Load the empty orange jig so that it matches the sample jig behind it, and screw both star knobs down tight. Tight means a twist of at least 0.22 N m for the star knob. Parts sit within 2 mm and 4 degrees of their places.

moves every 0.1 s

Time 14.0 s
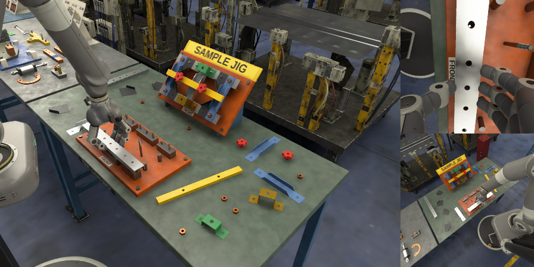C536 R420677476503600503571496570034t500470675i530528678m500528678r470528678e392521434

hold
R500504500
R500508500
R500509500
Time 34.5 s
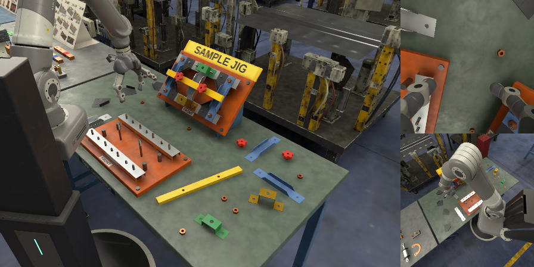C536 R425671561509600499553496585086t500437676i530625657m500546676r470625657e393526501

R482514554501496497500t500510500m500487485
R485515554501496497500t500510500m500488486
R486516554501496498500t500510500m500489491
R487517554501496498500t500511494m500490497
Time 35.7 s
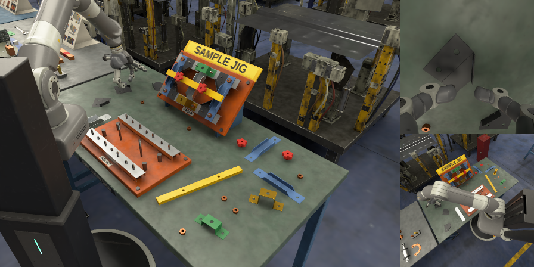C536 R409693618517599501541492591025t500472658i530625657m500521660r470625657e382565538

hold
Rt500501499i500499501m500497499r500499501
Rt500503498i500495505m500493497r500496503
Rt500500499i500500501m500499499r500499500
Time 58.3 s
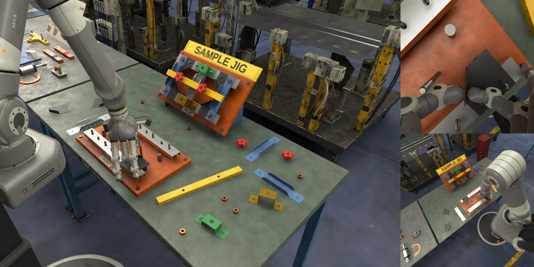C536 R442685465516598491497492400005t500483657i530599675m500511658r470599675e387529465

R499477504501499500500i500509494m500503501r500510494
R497477511501498500500t500500501i500514491m500504502r500515491
R493479524500496501500i500515490r500519487
R488483540499492501500i500516489r500515489
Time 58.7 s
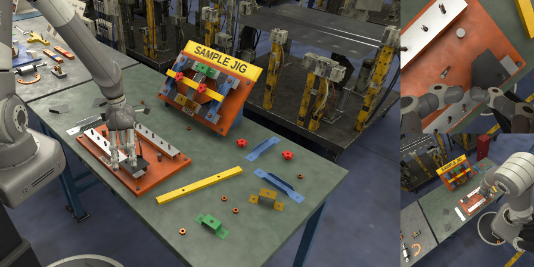C536 R440675470515599493500493400008t500483657i530612667m500514659r470614666e378524460

R483487551499490501500t500495501i500512491m500506501r500509492
R480491555499489501500m500506500r500508493
R477493556499489502500t500495500i500503497m500505500r500505496
R474495556500489502500i500501499r500505496
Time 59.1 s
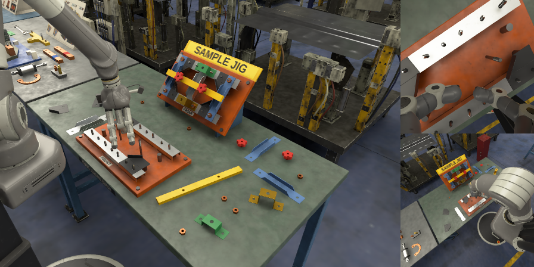C536 R431671493515599494516491402018t500479658i530623658m500520660r470622660e367527464

R473496555500489502500i500502498
R471498554500489502500i500504496e489509511
R470501553500488501500
R471503553500488501500r500502498
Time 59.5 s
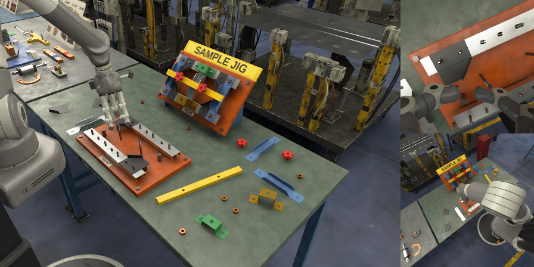C536 R418670516514599495533490406020t500477657i530622659m500520660r470623659e360532469

R471506553500487502500
R472510553500484502500i500504496
R473513552500483502500
R473516552500482502500
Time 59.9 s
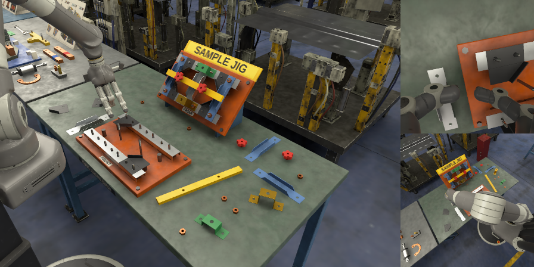C536 R405674540513599496553490416020t500477658i530622659m500520660r470623659e356541479

R474519552500481502500
R474520552500480502500
R475521549501481502500
R476523546501482502500
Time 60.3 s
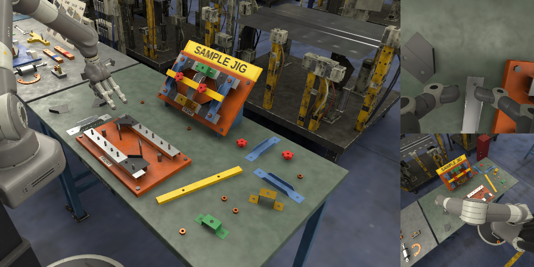C536 R392683562511599498575490435020t500477658i530622659m500520660r470623659e355554490

R481523537500485501500
R489522524501490501500
R495516512501495501500
Rr500503497
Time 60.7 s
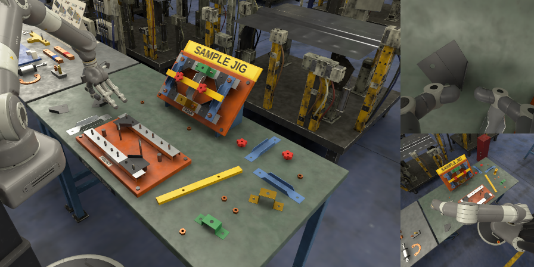C536 R386692573510599499585490448020t500477658i530622659m500520660r470623659e356565497

R501500501
R501500500501500500500
hold
R500503500
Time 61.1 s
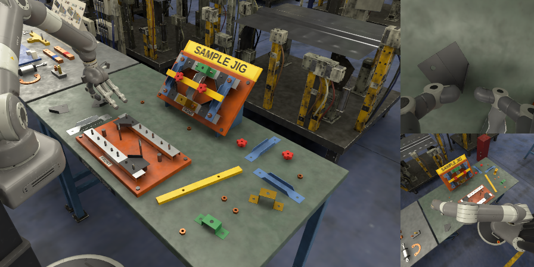C536 R386692574510599499585491449020t500477658i530622659m500520660r470622659e356565497

R500510500501500500500
R500514500
R501513500
R501509500
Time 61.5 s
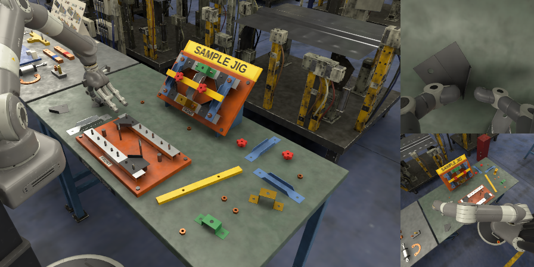C536 R386697574510599500585491449020t500477658i530622659m500520660r470622659e356568498

R500506500
R500504500t500505500i500503497m500495500r500502498
hold
Rm500495500
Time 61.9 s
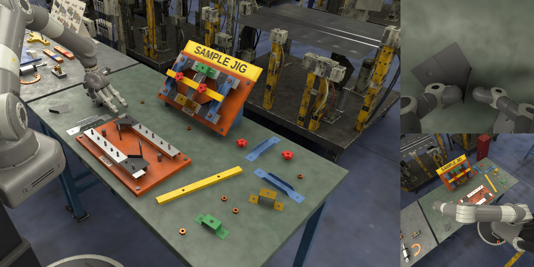C536 R386699574510599500585491449014t500480657i530621660m500517660r470622660e356569499

Rt500503501m500495500r500503497
Rm500495500
Rt500503501m500495500
Rt500504500m500495500
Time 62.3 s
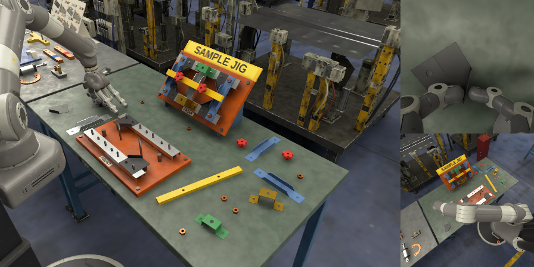C536 R386699574510599501585492449006t500483658i530621660m500512660r470621660e356569499

Rt500504500m500495500
Rt500504500
Rt500501499i500503497m500496498r500503497
Rt500506496i500499500m500488492r500500499
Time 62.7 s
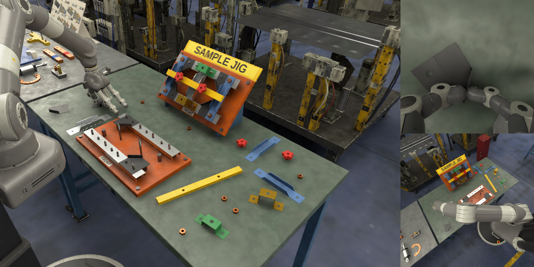C536 R386699574510599500585492448000t500486658i530620661m500508660r470620661e356569499

Rt500511493i500496503m500480486r500497503
Rt500512492i500494505m500479485r500494504
Rt500513493i500495503m500479486r500494504
Rt500513493i500496502r500493505
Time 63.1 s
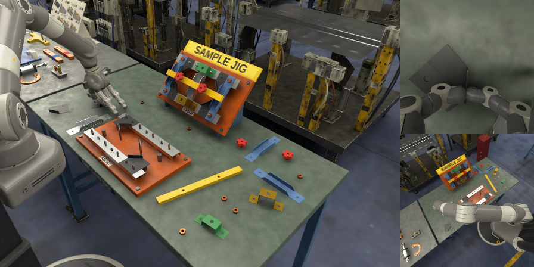C536 R386699574510599500585492448000t500487657i530611668m500506659r470612667e356569499

Ri500497502r500492505
Ri500492505r500492505
Ri500492505r500493504
R500498500i500494503r500493504
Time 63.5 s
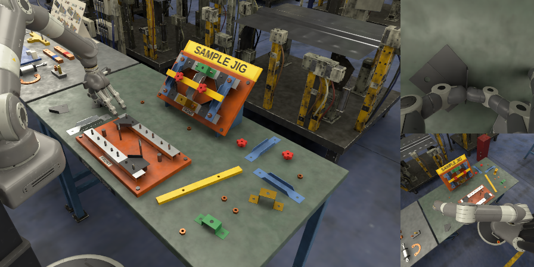C536 R386699574510599500585491448000t500488657i530603673m500507659r470606671e356569499

R500494500i500496502r500493504
R500487498i500496502r500494503
R501480495500499500500
R505474485500496500500i500497501r500497501
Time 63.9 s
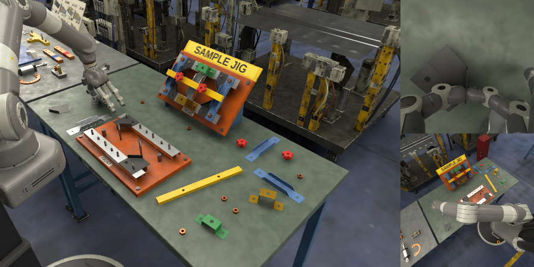C536 R386692572510599500586491450000t500488657i530599675m500507659r470598675e356565497

R509470470500493499500i500497501r500497501
R512469457500490499500i500497501r500497501
R514471448499489500500
R516474444499488500500
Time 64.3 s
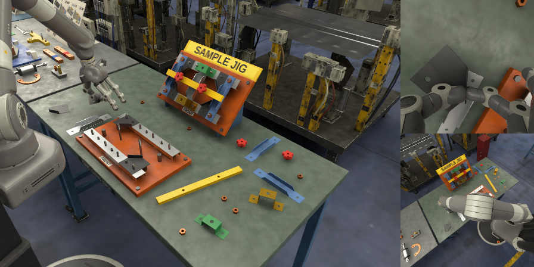C536 R392680553511599502593491463000t500488657i530596676m500507659r470595676e358546485

R518477443499488499500
R520481442498488499500
R522487442498488499500
R524494441498487500500
